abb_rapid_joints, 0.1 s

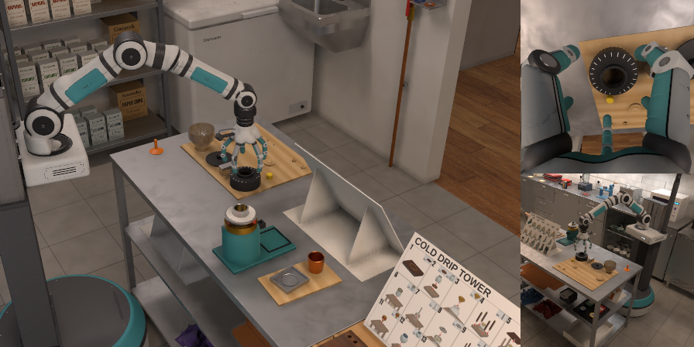R joints 11 48 74 0 57 -51, 700 -123 896, -1 -1 -100, 77 64 -1, 127, tips 0 -72 147, 68 -22 146, 42 58 147, -42 58 147, -68 -22 147. Torso joints 662. Base. Camera -20 -2019 2146, 32 78 -54, 93 -37 1
MoveAbsJ [10.9,48.3,74.5,-0.3,57.4,-50.7], vmax, fine, tool0;
g_MoveTo 127.3;
Set_thumb [0.0,-72.1,146.9];
Set_index [68.1,-22.2,146.5];
Set_middle [42.1,57.8,146.9];
Set_ring [-42.0,57.7,146.7];
Set_little [-68.1,-22.0,147.1];
Set_torso [661.9];
Set_base [0.0,0.0,0.0];

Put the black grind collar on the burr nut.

MoveAbsJ [9.7,50.2,74.0,0.0,55.7,-49.7], vmax, fine, tool0;
g_MoveTo 127.8;
Set_thumb [0.0,-72.2,146.9];
Set_index [68.4,-22.3,146.4];
Set_middle [42.3,58.1,146.8];
Set_ring [-42.2,58.0,146.7];
Set_little [-68.5,-22.1,147.0];
